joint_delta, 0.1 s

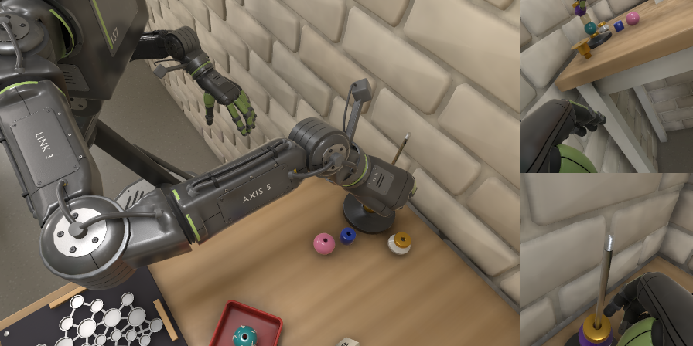R joints 76 55 -76 93 59 -52 77, 617 -246 1015, 17 46 -87, 93 -37 -1, 33, tips 15 14 125, 15 79 126, 6 43 73, -10 41 63, -21 38 57. L joints -25 3 -30 136 -1 -60 1, 289 -7 862, 16 -28 -95, -87 41 -27, 96, tips 15 12 123, 21 -106 124, 4 -106 125, -13 -107 122, -28 -104 102. Torso joints 456. Base. Camera 434 -613 1553, -6 56 -83, 99 11 1

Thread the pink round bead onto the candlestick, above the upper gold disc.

R507550514523541495461503t500498500i500503500m500500500r500500501l500500502 L499500499500499500500500 B500500500
